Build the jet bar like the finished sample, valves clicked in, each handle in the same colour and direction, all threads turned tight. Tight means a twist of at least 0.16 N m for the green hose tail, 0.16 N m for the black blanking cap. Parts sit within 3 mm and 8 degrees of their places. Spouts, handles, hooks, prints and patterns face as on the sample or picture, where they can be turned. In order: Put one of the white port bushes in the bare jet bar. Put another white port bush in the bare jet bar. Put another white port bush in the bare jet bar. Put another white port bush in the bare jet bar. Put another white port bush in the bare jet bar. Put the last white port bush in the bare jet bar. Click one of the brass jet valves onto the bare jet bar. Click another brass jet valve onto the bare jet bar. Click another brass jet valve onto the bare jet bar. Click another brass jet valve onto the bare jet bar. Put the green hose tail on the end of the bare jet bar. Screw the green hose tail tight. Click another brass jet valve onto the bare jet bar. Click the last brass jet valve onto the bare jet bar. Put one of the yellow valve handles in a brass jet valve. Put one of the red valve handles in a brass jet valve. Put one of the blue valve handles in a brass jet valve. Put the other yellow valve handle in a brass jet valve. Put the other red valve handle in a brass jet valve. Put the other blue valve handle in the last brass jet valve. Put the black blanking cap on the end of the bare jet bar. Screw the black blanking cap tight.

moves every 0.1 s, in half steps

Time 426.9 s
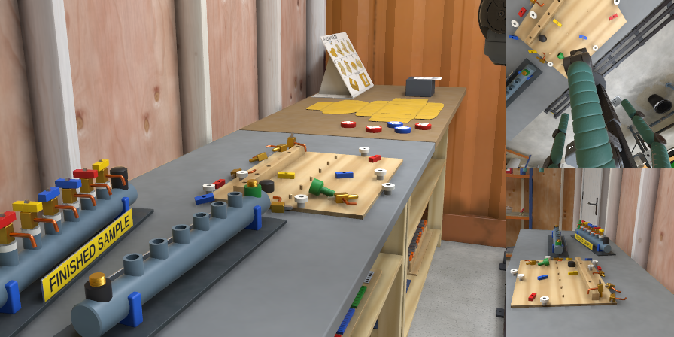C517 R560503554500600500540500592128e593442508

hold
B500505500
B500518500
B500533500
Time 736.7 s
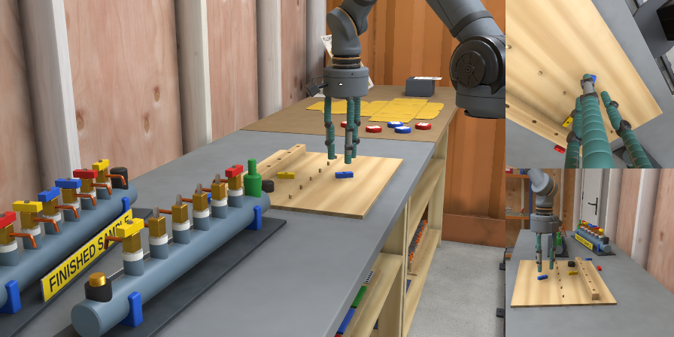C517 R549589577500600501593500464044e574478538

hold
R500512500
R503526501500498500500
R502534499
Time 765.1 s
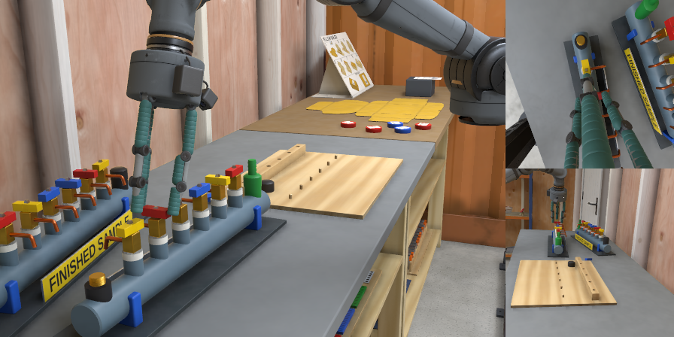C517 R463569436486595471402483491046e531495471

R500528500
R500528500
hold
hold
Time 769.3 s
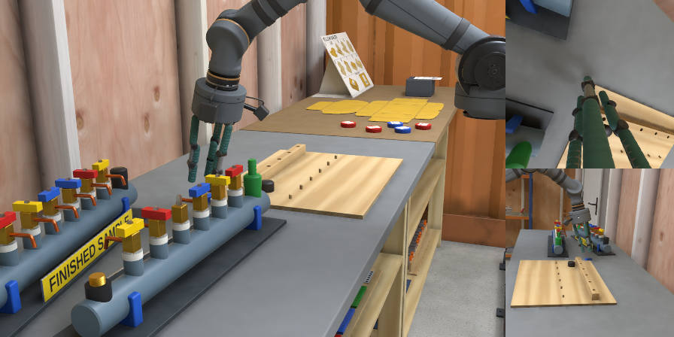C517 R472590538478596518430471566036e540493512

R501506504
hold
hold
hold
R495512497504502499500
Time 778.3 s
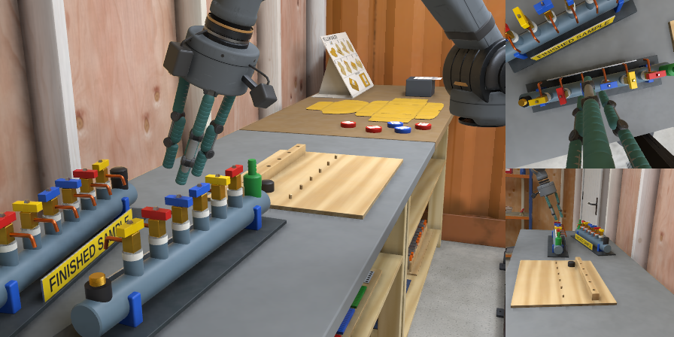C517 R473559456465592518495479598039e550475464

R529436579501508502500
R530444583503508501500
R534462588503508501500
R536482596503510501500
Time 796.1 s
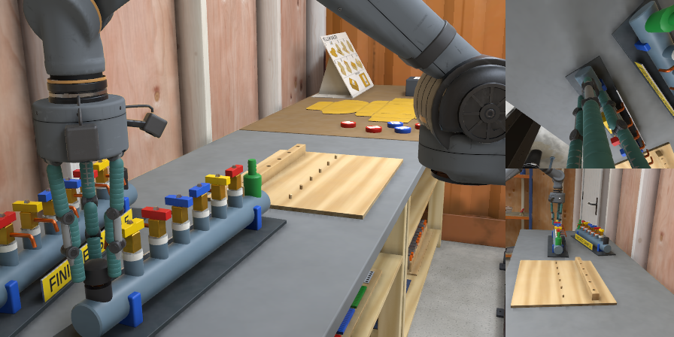C517 R450579410500600500403500523032e505483409

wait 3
R500502500
hold
hold
R500504500500544500506
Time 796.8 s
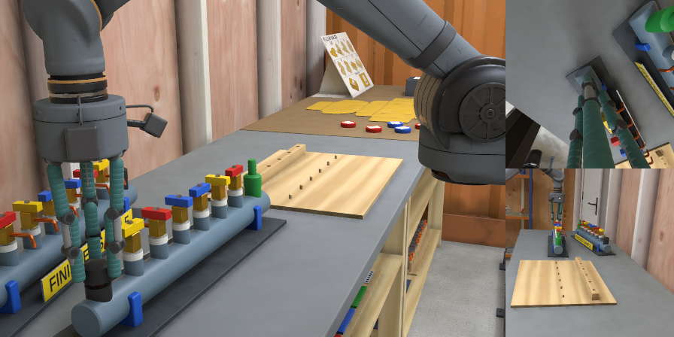C517 R450579410500600500403500523032e505483409

R500504500500588500500
R500504500500602500500
R500504500500604500500
R500502500500604500500
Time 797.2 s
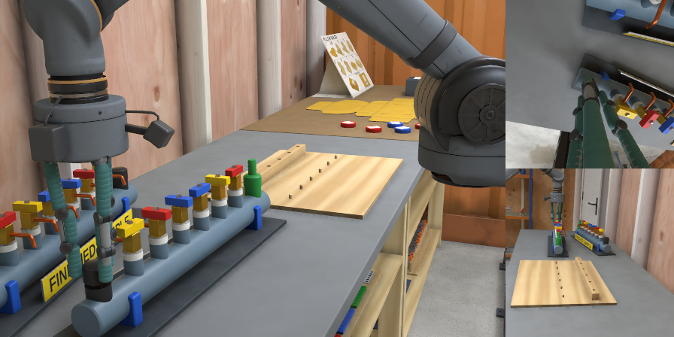C517 R450579410500600500442499581032e505483408

R500502500500604500500
R500502500500604500500
R500502500500602500500
R500502500500602500500
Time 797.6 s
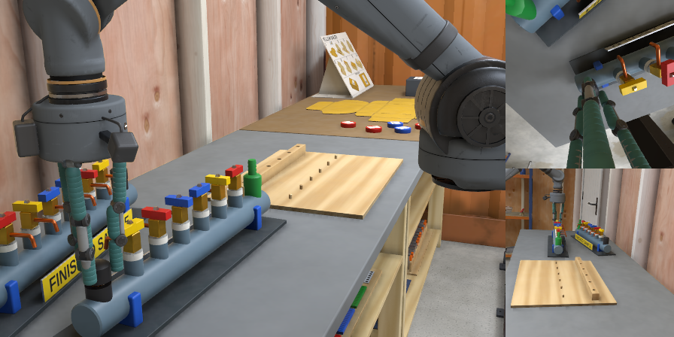C517 R450579410500600501517499599032e504483406

R500502500500604500500
R500502500500604500500
R500502500500602500500
R500502500500602500500
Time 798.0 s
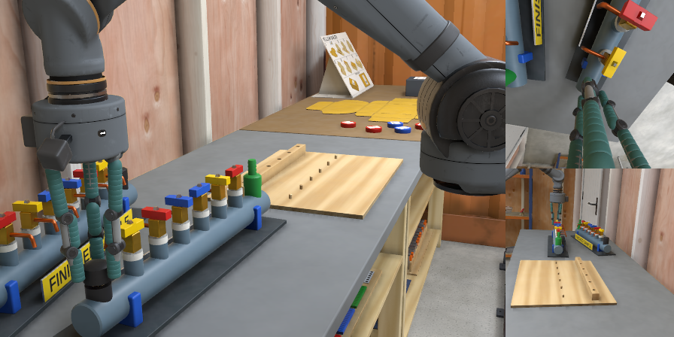C517 R450579410500600500581499558032e504483404

R500502500500604500500
R500502500500604500500
R498502501500602500500
R498502501500602500500
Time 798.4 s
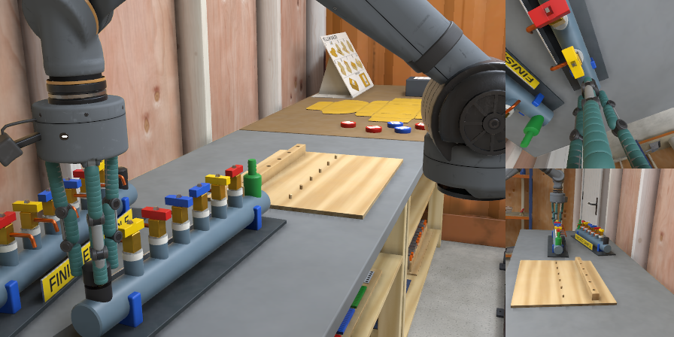C517 R450579410501600500599499483032e504483403

R500502500501602502500
R500502500501602502500
R500502500500604500500
R500502500502604499500
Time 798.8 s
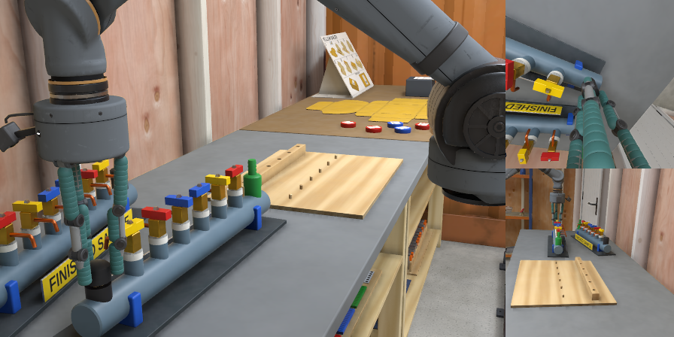C517 R450579410500600500558500418032e504483401

R500500500502602499500
R500500500499602498500
R501500502500596500500
R501500502500560500500
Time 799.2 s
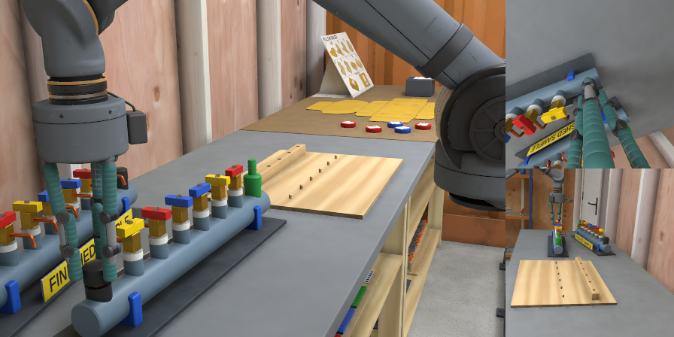C517 R450579410500600500485500401032e504484398

hold
hold
R500500500
R500500500500500500510
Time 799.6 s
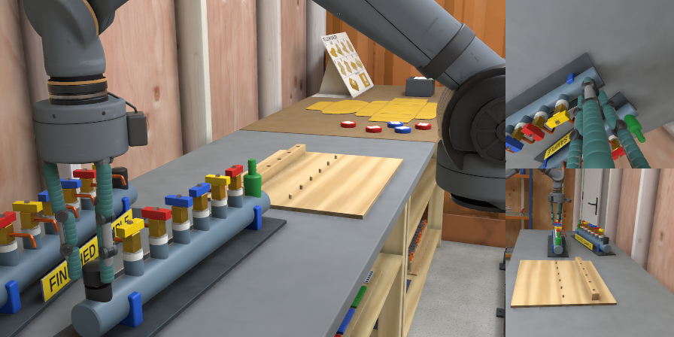C517 R450579410500600500477500403032e504485398

R500500500500500500509
hold
hold
R500500500500492500500
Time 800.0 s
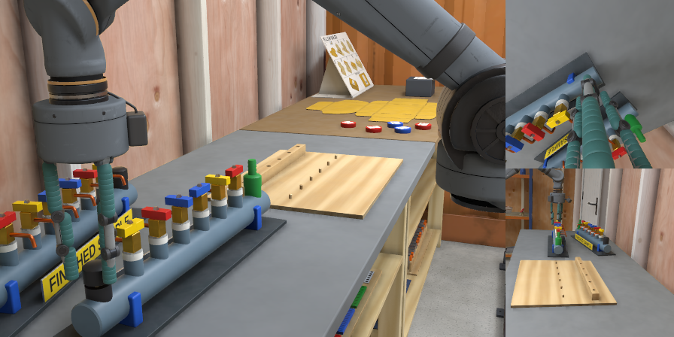C517 R450579410500600500477500403041e504485398

R500500500500456500500
R500500500500418500500
R500500500500400500500
R500500500500396500500
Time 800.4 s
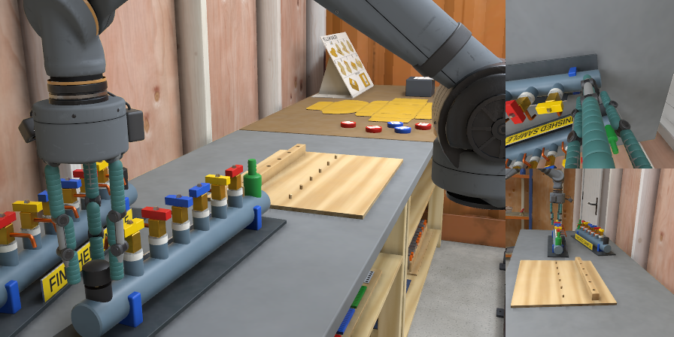C517 R450579410500600500528500404041e504484400

R500500500500396500500
R500500500500396500500
R500500500500398500500
R500500500500398500500
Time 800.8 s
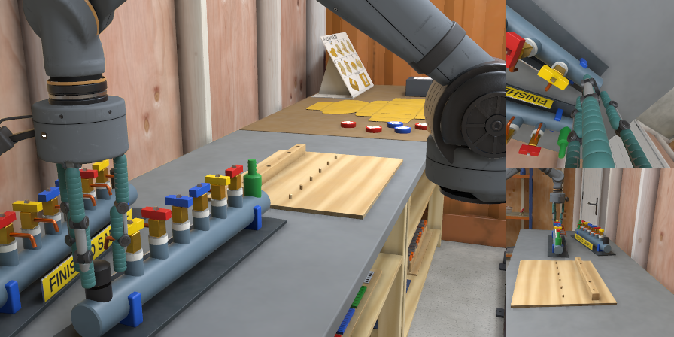C517 R450579410500600500588500453041e504483402

R500500500500396500500
R500500500500396500500
R500500500500396500500
R500500500499396498500
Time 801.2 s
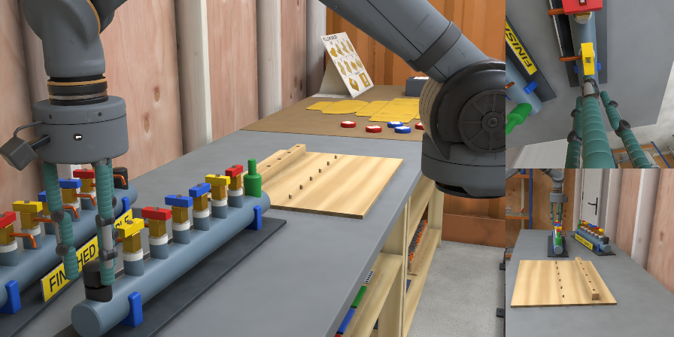C517 R450579410500600501595500530041e504482403

R500500500499398498500
R500500500500398500500
R500500500498396501500
R500500500498396501500
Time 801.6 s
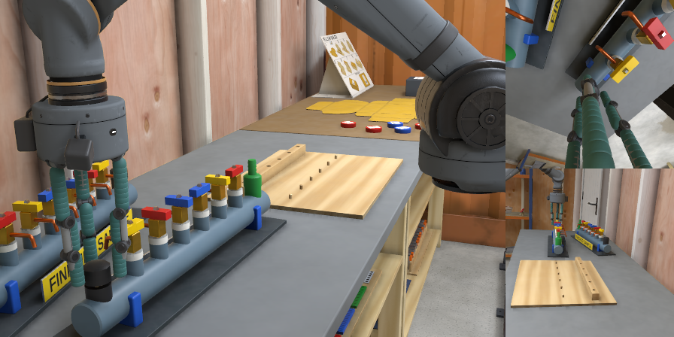C517 R450579410500600500546500589041e504483406

R501500502500396500500
R500500500500396500500
R500500500500398500500
R500500500500398500500
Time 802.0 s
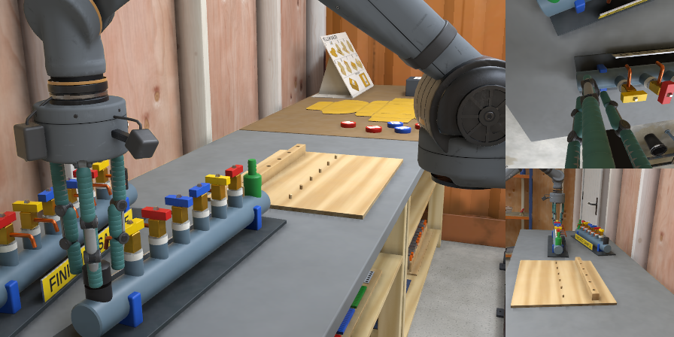C517 R450579410500600500469500595041e505483407

R500500500500396500500
R500500500499396498500
R500500500499396498500
R500502500500404500500
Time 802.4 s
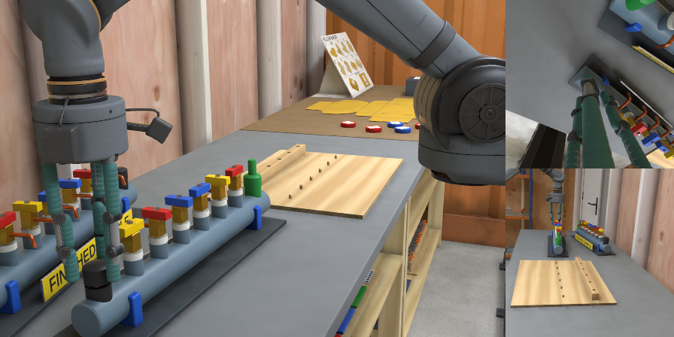C517 R450579410500600500411500545041e505484409

R500500500500442500500
R500500500500480500500
hold
R500500500500500500487
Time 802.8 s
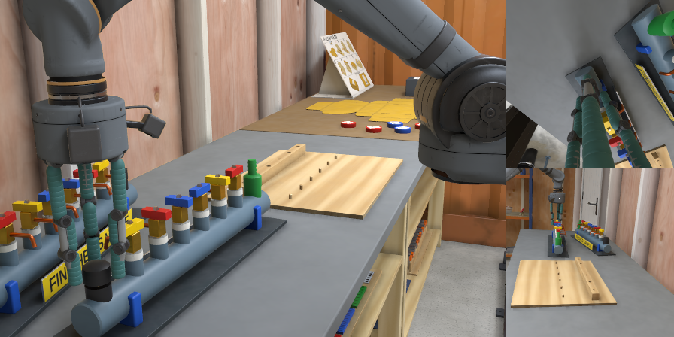C517 R450579410500600500402500519041e505484410

hold
hold
hold
hold
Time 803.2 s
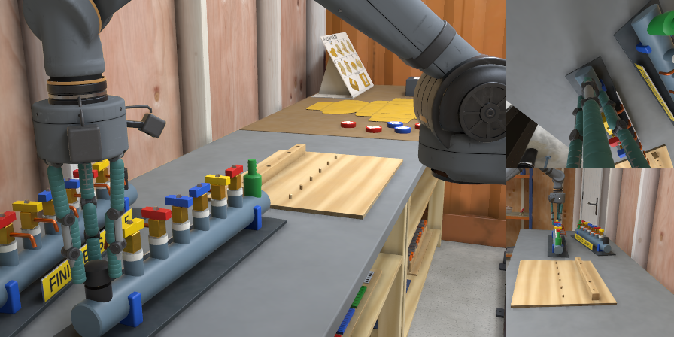C517 R450579410500600500402500520032e505484410

hold
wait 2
R500500500500544500500
R500500500500588500500
R500500500500604500500
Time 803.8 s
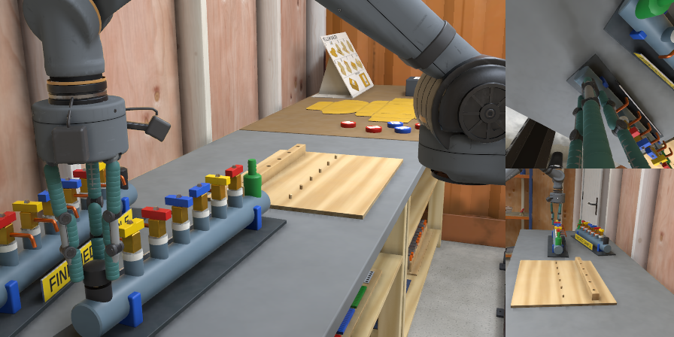C517 R450579410500600500413500550032e505484409

R500500500500604500500
R500500500500604500500
R500500500500604500500
R500500500500604500500
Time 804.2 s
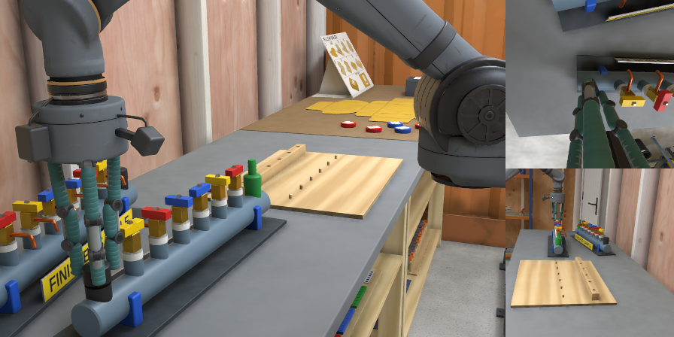C517 R450579410500600500475500597032e504483408

R500500500500602500500
R500500500500602500500
R500500500500604500500
R500500500500604500500
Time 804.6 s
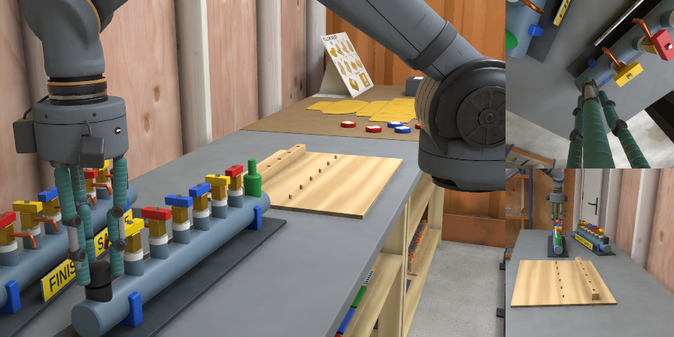C517 R450579410500600500551500586032e504483406

R500500500500604500500
R500500500500604500500
R500500500500604500500
R500500500500604500500
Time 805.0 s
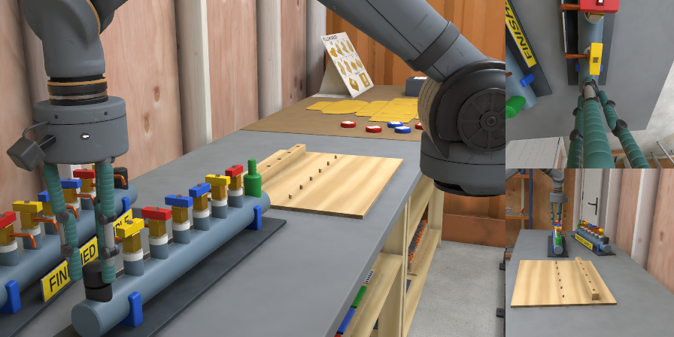C517 R450579410500600500597500524032e504483404

R500500500500604500500
R500500500500604500500
R500498500502604499500
R500498500502602499500
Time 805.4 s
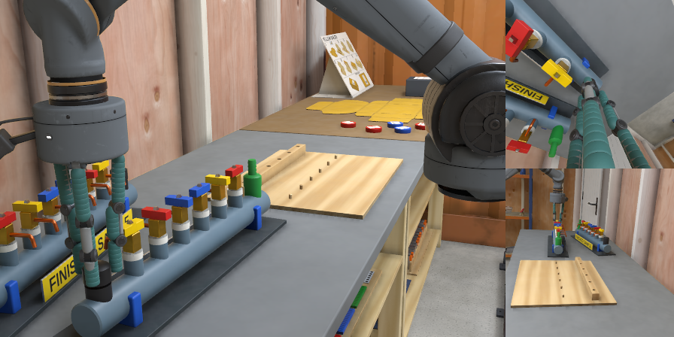C517 R450579410500600500585500447032e504483402

R500498500500602500500
R500498500500604500500
R500498500500604500500
R500498500500604500500
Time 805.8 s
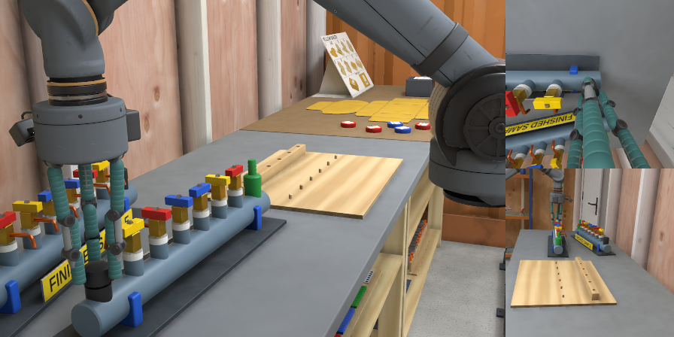C517 R450579410500600500523500403032e504484400

R500498500502596499500
R500498500500560500500
hold
hold
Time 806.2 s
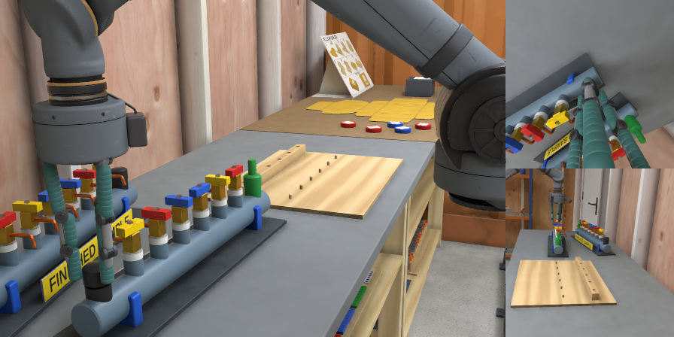C517 R450579410500600500477500403032e504485399

R500498500500500500500
hold
R500498500500500500510
R500498500500500500509
hold
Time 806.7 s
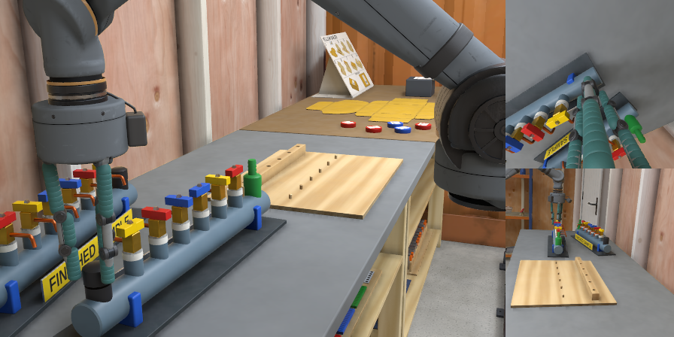C517 R450579410500600500477500403038e504485399

hold
R500502500500492500500
R502500499500456500500
R502500499500418500500
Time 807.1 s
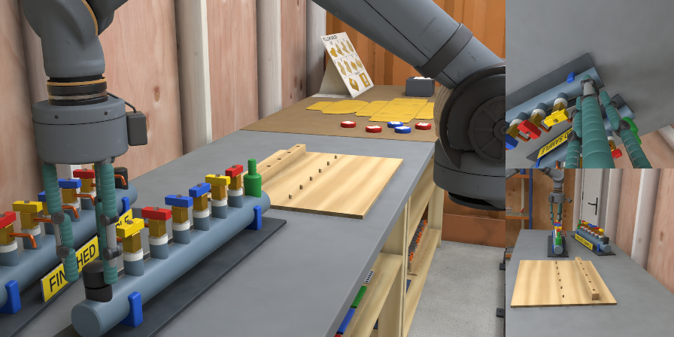C517 R450579410500600500491500400041e504484399

R500500500500400500500
R500500500500396500500
R500500500500396500500
R500500500500398500500
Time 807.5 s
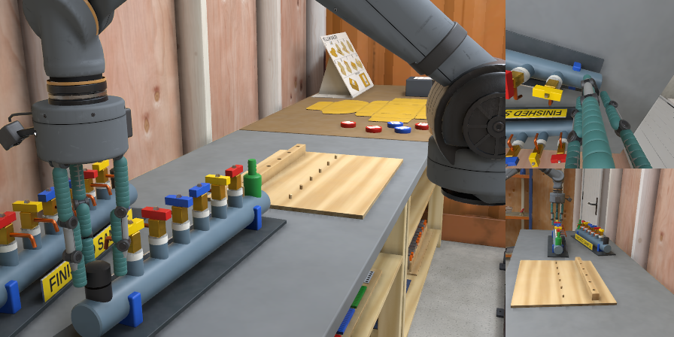C517 R450579410500600501563500423041e504483401

R501500502500398500500
R501500502500396500500
R500500500500396500500
R500500500500396500500
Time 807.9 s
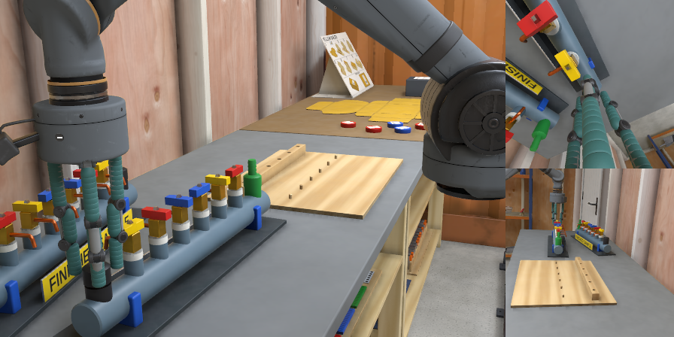C517 R450579410500600501600500491041e504483403

R500500500499396498500
R500500500499398498500
R498500501498398501500
R500500500498396501500
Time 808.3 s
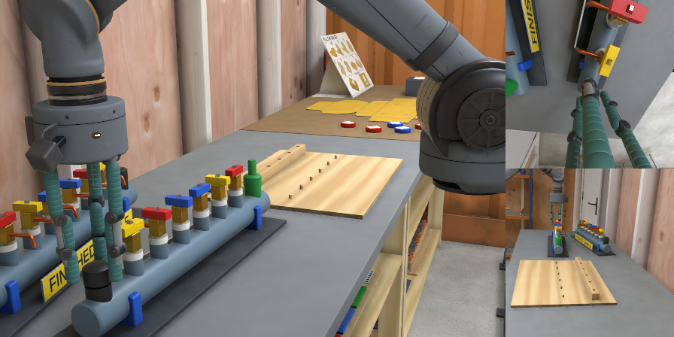C517 R450579410500600500577500564041e504483405

R500500500500396500500
R500500500500396500500
R500500500500396500500
R500500500500398500500
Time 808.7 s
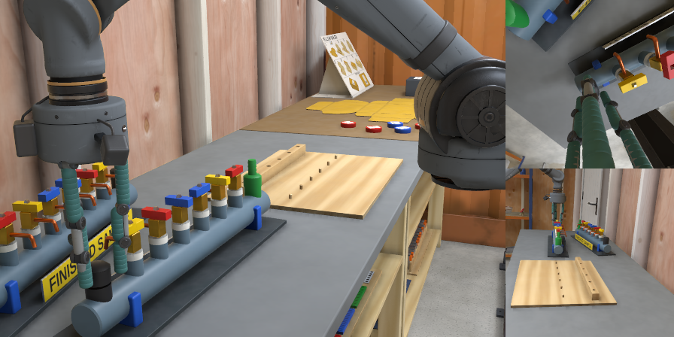C517 R450579410500600501508499600041e505483407

R500500500499398498500
R500500500499396498500
R500500500500396500500
R500500500500396500500
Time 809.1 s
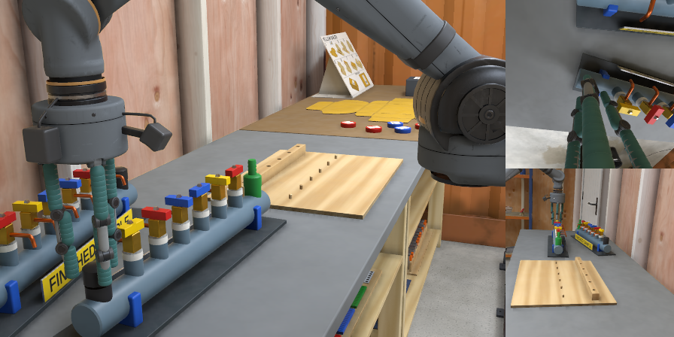C517 R450579410500600501435500576041e505483409

R500500500500396500500
R500500500500404500500
R500500500500442500500
R500500500499480498500
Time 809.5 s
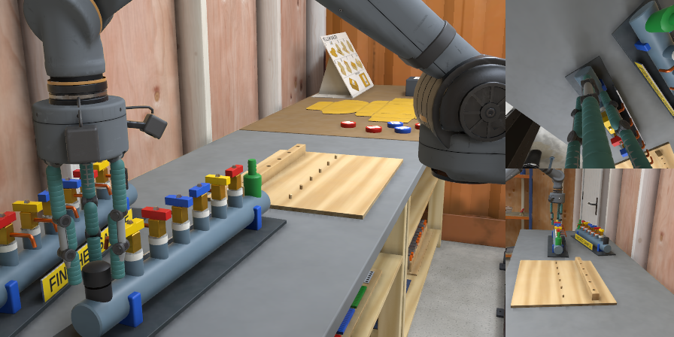C517 R450579410500600501402500521041e505484410

hold
R500500500500502500487
hold
hold
